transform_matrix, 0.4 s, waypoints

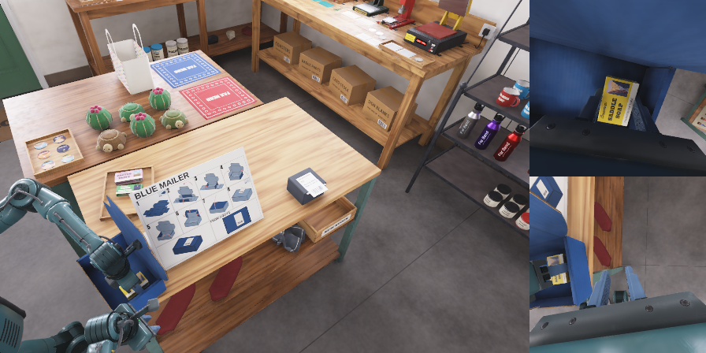R 389 -266 113, 41 11 -91, 5 -99 -11, 28. L 426 -98 53, 15 0 -99, 0 -100 0, 50. Base. Camera 339 -695 1054, 52 46 -72, 69 -72 4
right matrix: 0.913 0.045 0.406 0.389 -0.002 -0.993 0.114 -0.266 0.408 -0.105 -0.907 0.113; gripper: 0.028
left matrix: 0.989 0.001 0.149 0.426 0.001 -1.000 0.000 -0.098 0.149 0.000 -0.989 0.053; gripper: 0.050
base: 0.000 0.000 0.000

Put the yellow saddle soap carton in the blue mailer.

right matrix: 0.913 0.045 0.406 0.388 -0.002 -0.993 0.114 -0.266 0.409 -0.105 -0.907 0.113
left matrix: 0.990 0.002 0.144 0.426 0.003 -1.000 -0.008 -0.098 0.144 0.008 -0.990 0.015; gripper: 0.065
